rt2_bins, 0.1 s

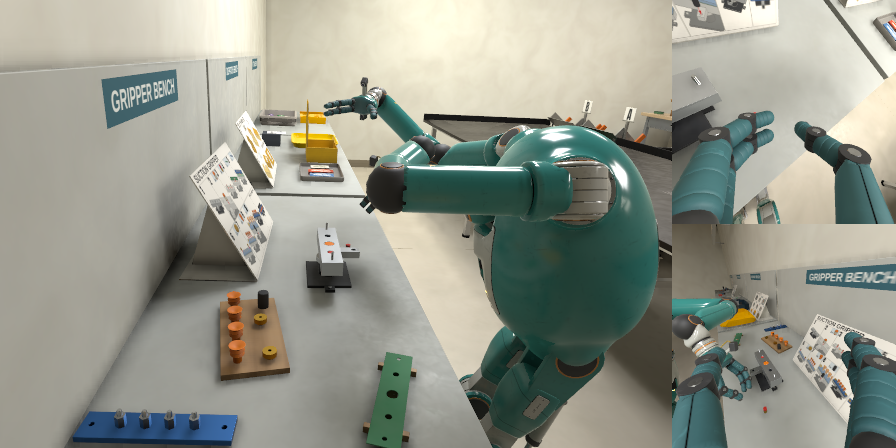R 523 -285 379, 24 96 -13, 97 -24 3, 126, tips 0 -75 146, 12 74 147, -12 74 147. L 428 -134 154, 49 -43 -75, -38 -89 26, 22, tips 0 20 146, 12 -19 147, -12 -19 147. Base. Camera 338 1076 536, 14 -93 -35, -98 -17 5

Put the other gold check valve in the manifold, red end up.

0 128 128 128 128 128 128 0 128 128 128 128 128 128 128 128 128 134 128 120 139 145 135 211 128 128 128 128 128 128 128 128 128 128 128 128
